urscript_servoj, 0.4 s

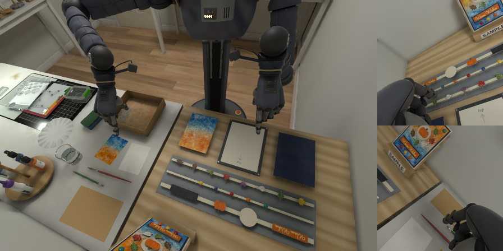R joints 74 79 -83 119 55 -57 50, 503 -345 197, 0 0 -100, 100 0 0, 72, tips 15 -12 123, 16 105 124, 6 44 75, -10 40 67, -21 39 59. L joints 27 9 -21 126 6 -114 24, 490 137 220, 0 0 -100, -100 0 0, 72, tips 15 12 123, 16 -105 124, 6 -44 75, -10 -40 67, -21 -39 59. Torso joints 715. Base. Camera 851 1 705, -54 -15 -83, -10 99 -11
servoj([1.2873, 1.3732, -1.4573, 2.0749, 0.9549, -0.9893, 0.8813]) # right
rq_move(64) # right
set_thumb([0.015, -0.012, 0.123]) # right
set_index([0.016, 0.105, 0.124]) # right
set_middle([0.006, 0.044, 0.075]) # right
set_ring([-0.010, 0.040, 0.067]) # right
set_little([-0.021, 0.039, 0.059]) # right
servoj([0.4788, 0.1619, -0.3651, 2.2011, 0.0971, -1.9857, 0.4270]) # left
rq_move(64) # left
set_thumb([0.015, 0.012, 0.123]) # left
set_index([0.016, -0.105, 0.124]) # left
set_middle([0.006, -0.044, 0.075]) # left
set_ring([-0.010, -0.040, 0.067]) # left
set_little([-0.021, -0.039, 0.059]) # left
set_torso([0.715])
set_base([0.000, 0.000, 0.0000])

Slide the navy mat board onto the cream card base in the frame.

servoj([1.4067, 1.3325, -1.6179, 2.0944, 0.9021, -0.9812, 0.9885]) # right
set_index([0.016, 0.106, 0.124]) # right
set_little([-0.022, 0.038, 0.060]) # right
servoj([0.4652, 0.2206, -0.3620, 2.1949, 0.1538, -1.9397, 0.4487]) # left
set_index([0.016, -0.106, 0.124]) # left
set_ring([-0.010, -0.041, 0.066]) # left
set_little([-0.022, -0.038, 0.060]) # left
set_torso([0.717])
set_base([0.000, 0.000, 0.0001])
